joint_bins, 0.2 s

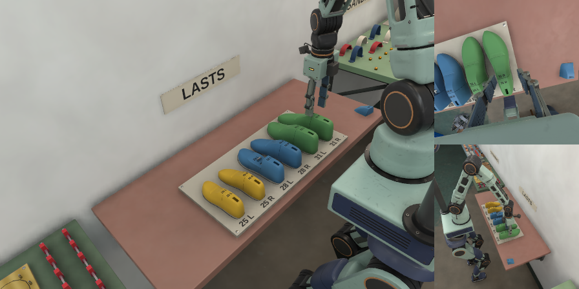R joints 26 23 -4 126 3 31 -32, 363 -191 109, 0 0 -100, -2 -100 0, 58. Torso joints 376. Base. Camera -107 615 724, 60 -48 -64, -68 -73 -10

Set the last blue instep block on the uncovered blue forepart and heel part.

146 130 126 123 130 133 111 101 128 128 128 128
